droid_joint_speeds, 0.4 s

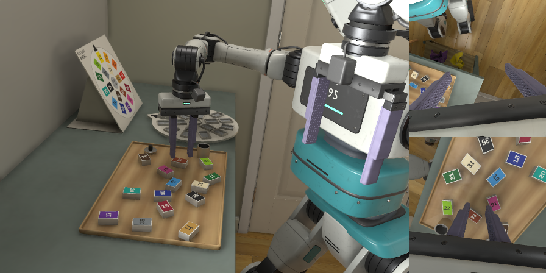R joints 91 56 -84 117 -86 96 -21, 400 -238 70, -1 0 -100, 99 -14 -1, 37. L joints 141 52 -100 113 -49 106 -116, 319 222 285, 0 0 -100, 0 100 0, 128. Torso joints 266. Base. Camera 760 633 551, -40 -82 -41, -91 40 8

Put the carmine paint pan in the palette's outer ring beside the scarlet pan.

[0.10, -0.78, -0.12, -0.61, -0.02, -0.06, -0.09, 0.71, 0.01, -0.01, 0.01, -0.03, 0.02, 0.02, 0.00, 0.00, -0.011, 0.000, 0.000, 0.000]
